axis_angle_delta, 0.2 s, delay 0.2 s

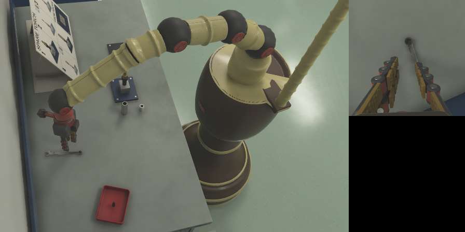R 814 21 53, 0 0 -100, 60 80 0, 31. Base. Camera 932 759 1432, -33 -43 -84, -90 42 14

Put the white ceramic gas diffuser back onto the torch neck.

position: -9.7 -2.0 3.0; rotation: -0.01 0.02 -1.00 44.1; gripper: 4.0
base: 0.0 0.0 0.0
